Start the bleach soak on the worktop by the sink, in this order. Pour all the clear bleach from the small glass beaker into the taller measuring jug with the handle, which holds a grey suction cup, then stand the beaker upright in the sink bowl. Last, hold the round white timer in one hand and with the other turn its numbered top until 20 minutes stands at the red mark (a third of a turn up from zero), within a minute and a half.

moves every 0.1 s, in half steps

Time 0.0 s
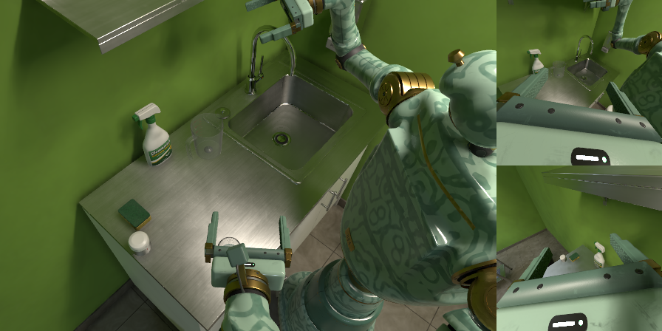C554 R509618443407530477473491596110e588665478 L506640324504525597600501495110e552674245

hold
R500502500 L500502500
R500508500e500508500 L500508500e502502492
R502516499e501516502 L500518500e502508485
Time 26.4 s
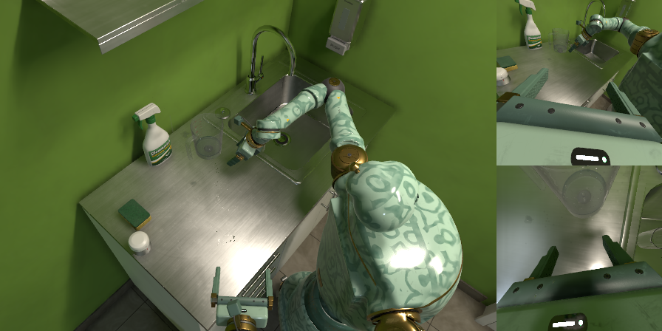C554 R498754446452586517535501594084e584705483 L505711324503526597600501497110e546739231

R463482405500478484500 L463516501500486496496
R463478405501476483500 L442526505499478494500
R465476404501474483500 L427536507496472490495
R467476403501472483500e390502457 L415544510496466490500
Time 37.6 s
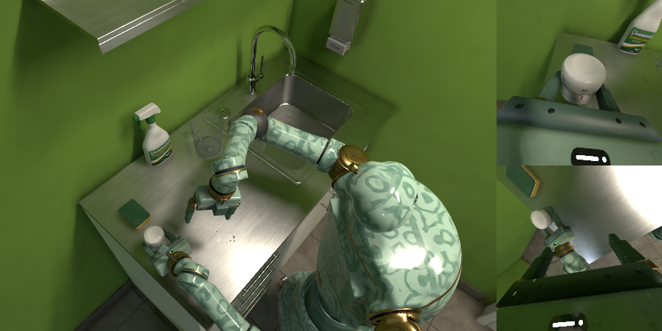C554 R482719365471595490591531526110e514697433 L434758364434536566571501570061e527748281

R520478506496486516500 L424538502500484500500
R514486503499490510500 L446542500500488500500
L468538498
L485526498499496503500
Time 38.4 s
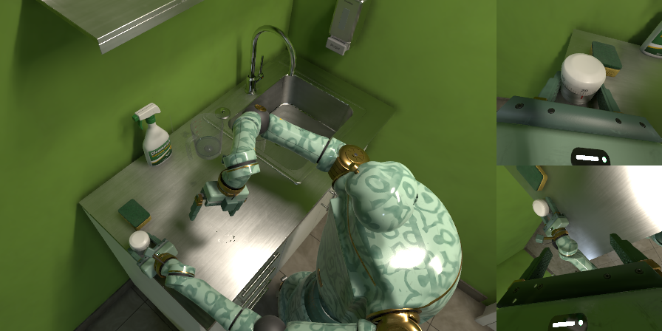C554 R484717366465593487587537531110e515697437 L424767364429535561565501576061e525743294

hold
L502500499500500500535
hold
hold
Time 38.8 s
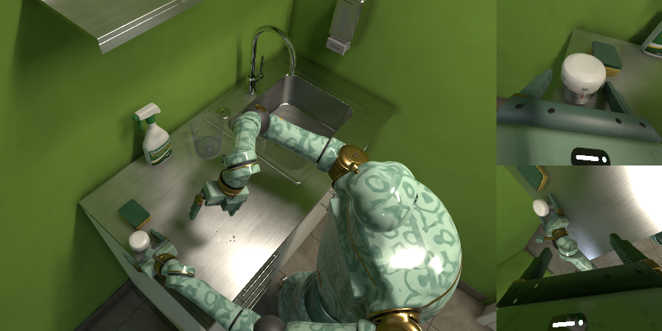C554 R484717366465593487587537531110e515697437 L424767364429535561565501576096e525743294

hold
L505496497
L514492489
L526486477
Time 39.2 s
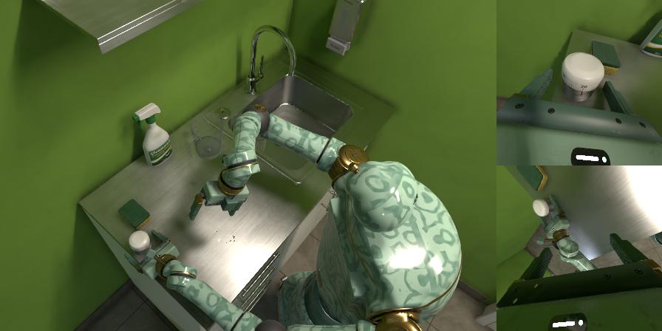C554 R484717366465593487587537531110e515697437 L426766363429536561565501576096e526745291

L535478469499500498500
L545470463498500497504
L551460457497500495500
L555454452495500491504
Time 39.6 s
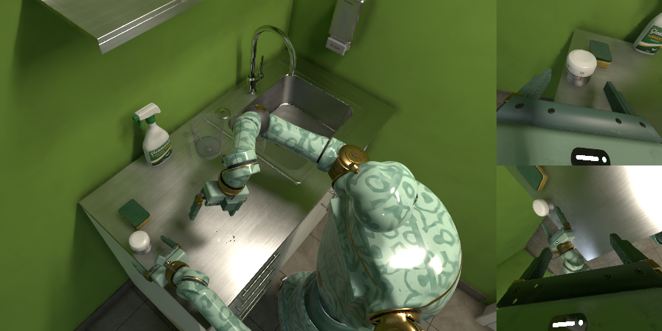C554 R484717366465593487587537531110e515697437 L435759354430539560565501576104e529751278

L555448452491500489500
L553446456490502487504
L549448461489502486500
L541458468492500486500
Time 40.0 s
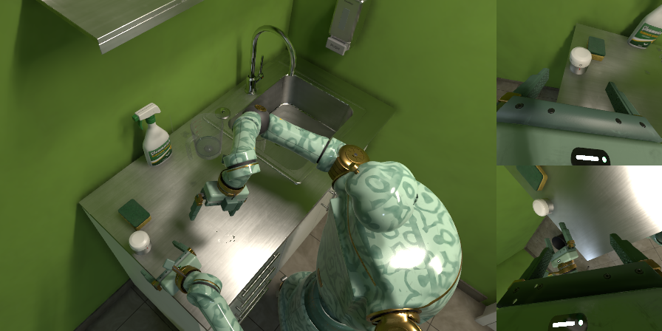C554 R484717366465593487587537531110e515697437 L446748345434549556565500576108e529746264

L531466474494500490500
L518478484
L509490495
hold
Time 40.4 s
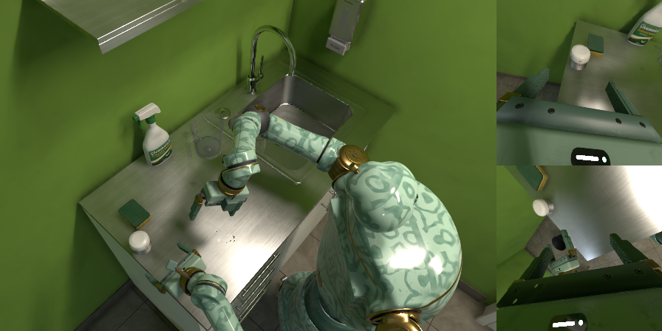C554 R484717366465593487587537531110e515697437 L450745342436553555565499576108e528742259

hold
hold
hold
hold
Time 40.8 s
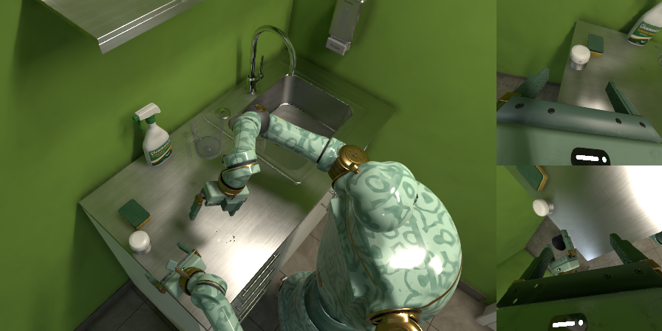C554 R484717366465593487587537531110e515697437 L450745342436553556565499576108e528742259

hold
L502498499
hold
hold
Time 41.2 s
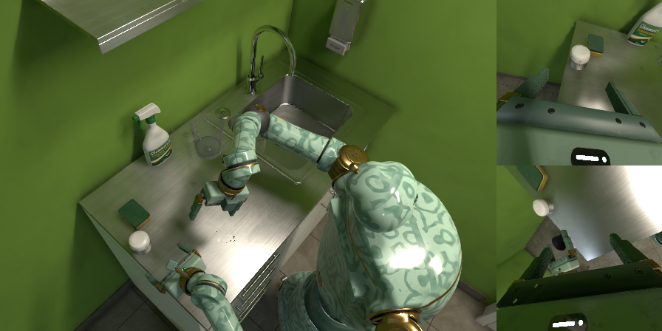C554 R484717366465593487587537531110e515697437 L450745342436553556565499576108e528742259

hold
hold
hold
hold
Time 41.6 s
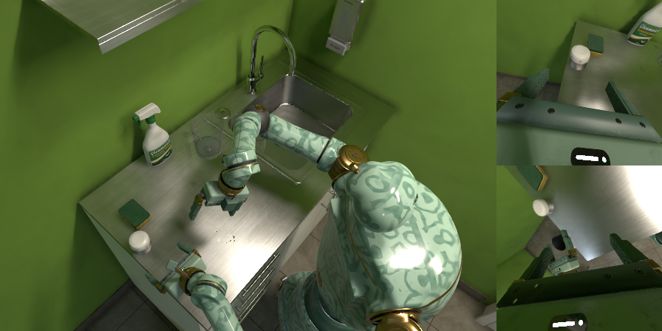C554 R484717366465593487587537531110e515697437 L450745342436553556565499576108e528742259

hold
hold
hold
hold
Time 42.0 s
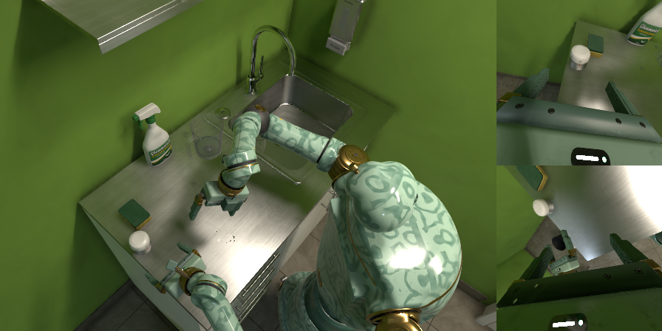C554 R484717366465593487587537531110e515697437 L450745342436553556565499576108e528742259

done
